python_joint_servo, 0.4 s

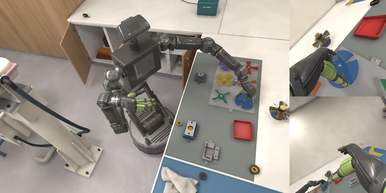R joints 52 25 21 126 74 -91 67, 422 -204 502, 24 95 -22, 93 -16 34, 96, tips 15 -12 123, 21 106 124, 4 106 125, -13 107 122, -28 104 102. L joints 67 53 -78 57 83 -40 10, 627 437 29, 0 -12 -99, -100 -9 1, 72, tips 15 12 123, 15 -106 124, 6 -44 75, -10 -40 66, -21 -39 60. Torso joints 463. Base. Camera 945 -494 1280, -54 28 -79, 62 77 -15
right.servo_j([0.903, 0.444, 0.369, 2.191, 1.291, -1.581, 1.173])
right.gripper.move(0.096)
right.move_thumb(0.015, -0.012, 0.123)
right.move_index(0.021, 0.106, 0.124)
right.move_middle(0.004, 0.106, 0.125)
right.move_ring(-0.013, 0.107, 0.122)
right.move_little(-0.028, 0.104, 0.102)
left.servo_j([1.176, 0.925, -1.360, 0.990, 1.447, -0.701, 0.182])
left.gripper.move(0.072)
left.move_thumb(0.015, 0.012, 0.123)
left.move_index(0.015, -0.106, 0.124)
left.move_middle(0.006, -0.044, 0.075)
left.move_ring(-0.010, -0.040, 0.066)
left.move_little(-0.021, -0.039, 0.060)
torso.move(0.463)
base.move(0.000, 0.000, 0.000)

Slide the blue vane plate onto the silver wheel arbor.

left.servo_j([1.173, 0.921, -1.358, 0.982, 1.452, -0.702, 0.177])
left.move_middle(0.006, -0.043, 0.075)
left.move_little(-0.020, -0.038, 0.060)
